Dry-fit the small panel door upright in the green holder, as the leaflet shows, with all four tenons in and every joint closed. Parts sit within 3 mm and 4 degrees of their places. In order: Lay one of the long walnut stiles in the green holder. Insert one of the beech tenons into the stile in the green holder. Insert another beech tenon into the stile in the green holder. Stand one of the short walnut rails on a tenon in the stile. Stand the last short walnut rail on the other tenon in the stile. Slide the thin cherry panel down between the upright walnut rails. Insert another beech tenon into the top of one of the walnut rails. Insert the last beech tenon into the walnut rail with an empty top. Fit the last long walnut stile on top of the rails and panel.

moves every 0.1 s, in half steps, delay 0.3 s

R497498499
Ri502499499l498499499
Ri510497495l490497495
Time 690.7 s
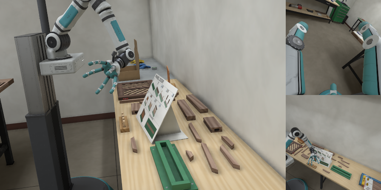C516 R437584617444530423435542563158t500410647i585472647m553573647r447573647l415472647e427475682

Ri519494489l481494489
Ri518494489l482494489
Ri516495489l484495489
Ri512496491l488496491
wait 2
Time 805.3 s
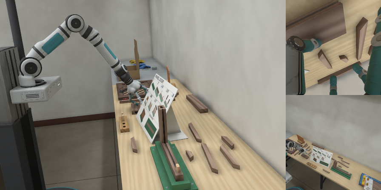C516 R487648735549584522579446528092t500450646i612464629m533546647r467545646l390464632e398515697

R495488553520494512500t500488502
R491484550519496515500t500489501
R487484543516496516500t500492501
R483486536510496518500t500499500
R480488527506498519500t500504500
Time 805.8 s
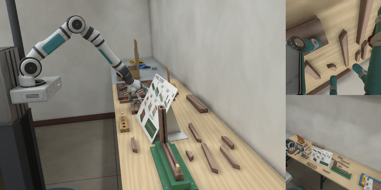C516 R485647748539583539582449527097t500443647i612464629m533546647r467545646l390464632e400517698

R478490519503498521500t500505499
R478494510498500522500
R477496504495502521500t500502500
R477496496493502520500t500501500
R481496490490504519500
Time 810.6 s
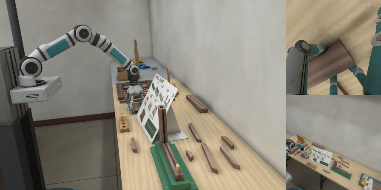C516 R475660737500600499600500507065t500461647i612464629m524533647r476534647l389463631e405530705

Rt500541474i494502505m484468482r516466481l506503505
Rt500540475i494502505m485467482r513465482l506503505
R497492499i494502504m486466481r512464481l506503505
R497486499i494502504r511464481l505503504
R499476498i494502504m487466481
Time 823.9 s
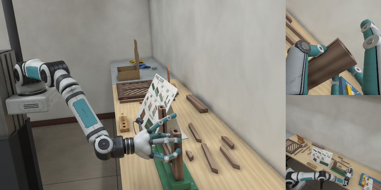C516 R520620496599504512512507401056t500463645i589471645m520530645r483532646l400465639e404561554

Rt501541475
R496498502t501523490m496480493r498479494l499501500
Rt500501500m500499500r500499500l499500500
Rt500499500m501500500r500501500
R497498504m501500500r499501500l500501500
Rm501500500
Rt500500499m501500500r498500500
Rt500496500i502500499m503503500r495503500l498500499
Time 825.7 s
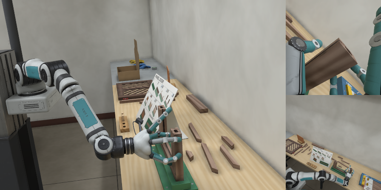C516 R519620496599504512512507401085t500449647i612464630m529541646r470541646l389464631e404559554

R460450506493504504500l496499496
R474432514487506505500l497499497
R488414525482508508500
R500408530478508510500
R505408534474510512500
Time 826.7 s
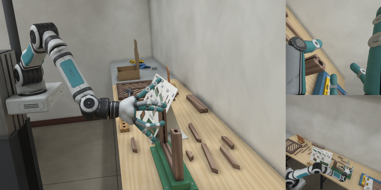C516 R510589504598517497501480402085t500449647i612464630m529541646r470541646l387463629e395515570

R509448536468508517500
R509452536468506517500
R509456536468506517500
R509460536469506519500
R510464538470504521500
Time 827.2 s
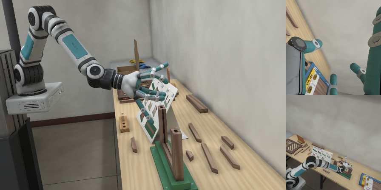C516 R512574513594529482499451413085t500449647i612464630m529541646r470541646l387463629e390501585

R509468536472504520500
R506472531476504518500
R505480525483502514500
R502488517487500509500
R502492508
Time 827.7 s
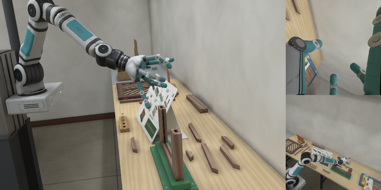C516 R515565522587539469506429430085t500449647i612464630m529541646r470541646l387463629e387494596

R499496503498500501500
hold
R498498501500500500500
hold
B500501500
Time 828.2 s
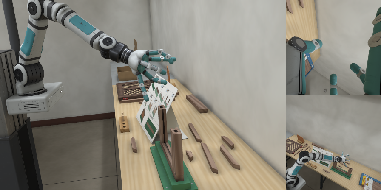C516 R516563525584541465510424436085t500449647i612464630m529541646r470541646l387463629e387493598

B500504500
B500509500
R497496504 B501514500
B501518500
B501522500
B501527500
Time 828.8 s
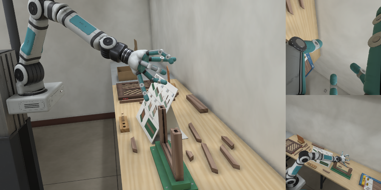C516 R516563528584541465510424436085t500449647i612464630m529541646r470541646l387463629e387493601

B501532500
B501536500
B501539500
B502543500
B502547500
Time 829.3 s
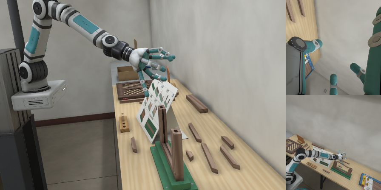C516 R517563543584541465510424436085t500449647i612464630m529541646r470541646l387463629e387493617

B502550501
B502554501
B502557500
B502560500
B502562500
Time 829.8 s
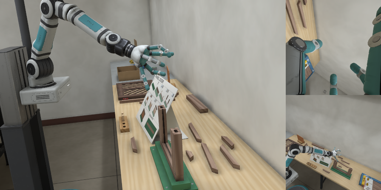C516 R518563570584541465510424436085t500449647i612464630m529541646r470541646l387463629e388493643

B502565500
B503567500
B503569500
B503571501
B502573501
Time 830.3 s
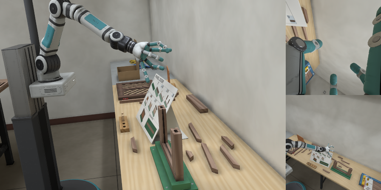C516 R518563604584541465510424436085t500449647i612464630m529541646r470541646l387463629e389493677

B502574500
B503574500
B503574500
B503575500
B503575500
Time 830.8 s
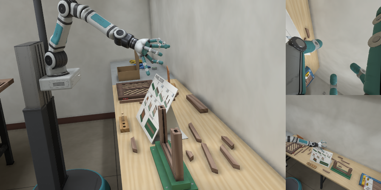C516 R519563645584541465510424436085t500449647i612464630m529541646r470541646l387463629e390493717

B503575501
B502574501
B502573500
B503572500
B503571500
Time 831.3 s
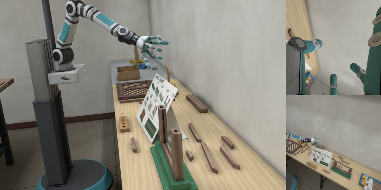C516 R521563686584541465511424436085t500449647i612464630m529541646r470541646l387463629e391493758

B503570500
B502567500
B502565501
B502562501
B503560500
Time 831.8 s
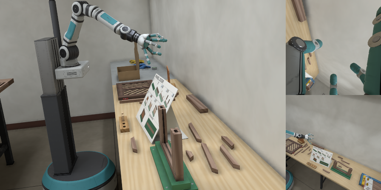C516 R522563724584541465511424436085t500449647i612464630m529541646r470541646l387463629e392493797

B502557500
B502554500
B502550500
B502547500
B501543500
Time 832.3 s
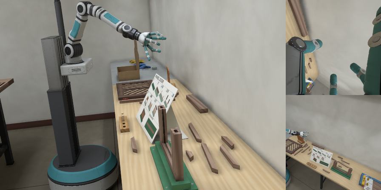C516 R523563757584541465511424436085t500449647i612464630m529541646r470541646l387463629e393493829

B501539500
B501535500
B501531500
B501527500
B501523500
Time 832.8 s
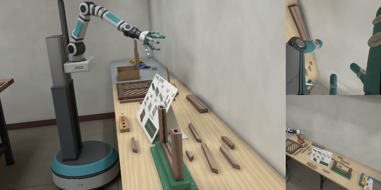C516 R523563778584541465511424436085t500449647i612464630m529541646r470541646l387463629e393493848

B501518500
B501513500
B500509500
hold
hold
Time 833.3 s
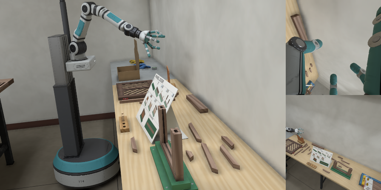C516 R523563791584541465511424436085t500449647i612464630m529541646r470541646l387463629e394493863

hold
hold
hold
hold
R494502506497500504500t500503500m499498501r501498501
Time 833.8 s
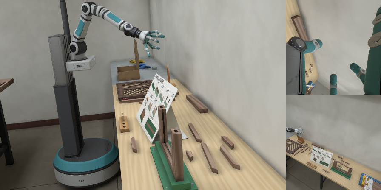C516 R523563792584541465511424436085t500449647i612464630m529541646r470541646l387463629e393493864

R492506511495500507500t500506500m497496501r503495501
R491512521491500514500t500509500m495493500r505493500
R490520528487500518500t500511500m494491500r506491500
R489526535484498525500t500511500m493490500r507491500
R491530539481498528500t500511500m493490500r507490500
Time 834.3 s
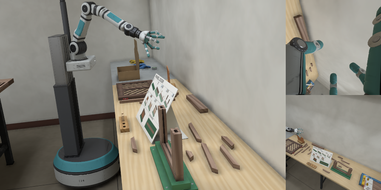C516 R522565794582545464515423438076t500455647i612464630m527537647r473538647l387463629e393492866

R494530540482498530500t500511500m493490500r507490500
R496532539482496530500t500506500m497495500r504495500
R498532538482494530500t500505500m497495500r504495500
R499532537485494531500t500504498m498497498r503496498l501500501
R501532536485494531500t500512495i499500501m493491496r506491496l505501504
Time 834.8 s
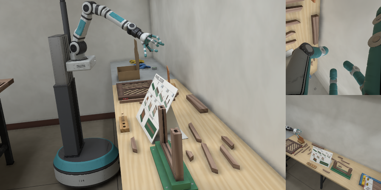C516 R520573804570558457537420452043t500471647i612464630m518524647r482525647l387463629e395492870

R503532535485492531500t500501499i501499499m499499499r501498499l501500500
R506532536487492530500t500506498i499500500m496495498r503495498l502501502
R507530535487492530500t500495503i502500498m502503502r498503502l497499498
R509530534488490532500t500501500i501500499m499499500r501499500l499500500
R512530535488490532500t500495502i502499498m502503502r498503502l499500499
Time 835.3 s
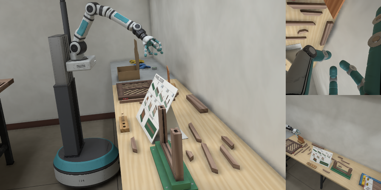C516 R521583813554569452562429467030t500478644i611464631m514519645r486519645l389464631e401494874

R515532535489490531500
R516532534489490531500
R518530533489490531500
R520532537490490533500
R523532538492488532500
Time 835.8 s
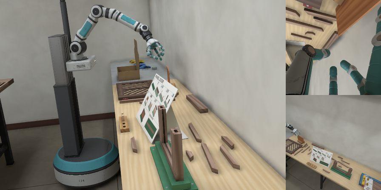C516 R525592823537577448583448481035t500474646i612463629m515520646r485520646l388464630e411501876

R526534536492488532500
R530534538492490532500
R534536541495492532500
R534532538496494530500
R531530533497494524500
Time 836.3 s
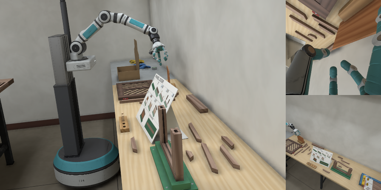C516 R531602833518581444596474494035t500474646i613463629m515520646r485521647l387464629e425515880

R524522523498496517500
R516512516499498510500
R506504506
R500500500
R498498496500500500500
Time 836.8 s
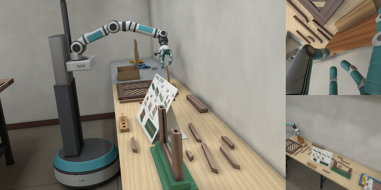C516 R539609841503582443600495499035t500474646i613463629m515521646r485521647l387464629e437535884

hold
hold
hold
hold
R496498497
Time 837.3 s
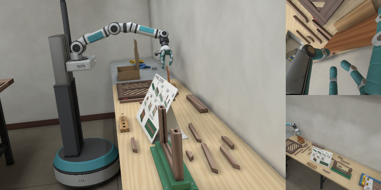C516 R539610841503582443600495499035t500474646i613463629m515521646r485521647l387464629e438536884

R495498496
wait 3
R498504501t500502500m498498500r502497500
R499510503t500504500m497496500r503496500
R500520504t500504500r503496500
R498530505t500504500m497496500r503496500
R498536505501500502500t500504500m497496500r503496500
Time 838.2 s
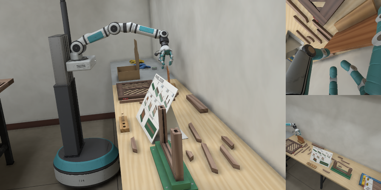C516 R539610841503582443600495499033t500475646i613463629m514520647r486520647l387464629e438536884

R500534504t500504500m497496500r503496500
R500530500t500504500m497496500r503495500
R497524495t500504501m497496500r503495500
R497516490t500504501m497496500r504495500
R497512490t500505500m497495500r504495500
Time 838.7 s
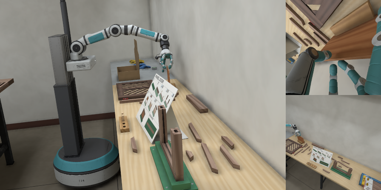C516 R540619843502582443600496499020t500481646i613463629m510514647r490514647l387464629e440542884

R499506494t500506499m497495499r504495499
R498502496t500506499m496495499r505494501
Rt500504500m495495501
Rt500501499m496497500r503497497
Rt500516489i497501503m490487489r511485486l503501502
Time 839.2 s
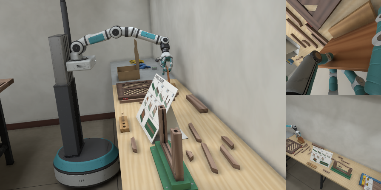C516 R540623841502582443600496499007t500487647i613463629m507509647r493508648l387464629e440543883

Rt500530475i495502505m482477475r519475473l506502505
Rt500538464i494502505m478471465r524469464l506502505
Ri494502505m478472467r523470466l506502505
Rt500536467i494502505l506502505
Ri494502505m478472469l506502504
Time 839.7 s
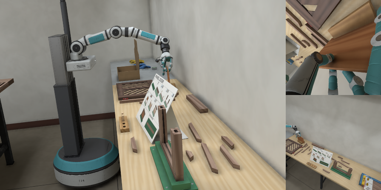C516 R540624841502582443600496499001t500490646i610464632m506506647r495506647l391465632e440543883

Ri494502504l506502504
Ri494502504l507502504
Ri495502503l507502504
Ri494502504l507502504
hold
